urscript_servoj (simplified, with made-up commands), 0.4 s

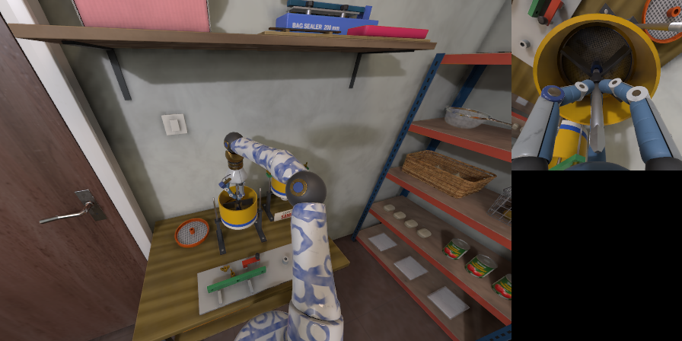R joints 29 47 62 65 -39 89 11, 605 12 1121, -1 1 -100, 98 22 -1, 8, tips 0 -12 146, 10 6 147, -10 6 146. Torso joints 576. Base. Camera 25 123 1622, 80 -27 -53, -32 -95 0
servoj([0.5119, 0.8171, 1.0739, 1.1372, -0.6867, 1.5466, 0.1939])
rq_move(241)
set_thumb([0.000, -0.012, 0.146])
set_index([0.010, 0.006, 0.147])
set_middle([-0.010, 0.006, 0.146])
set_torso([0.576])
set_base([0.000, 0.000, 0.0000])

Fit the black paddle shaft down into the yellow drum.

servoj([0.5379, 0.8254, 1.0608, 1.2229, -0.6941, 1.4536, 0.2122])
rq_move(255)
set_thumb([0.000, -0.006, 0.143])
set_index([0.002, 0.001, 0.142])
set_middle([-0.003, 0.001, 0.142])
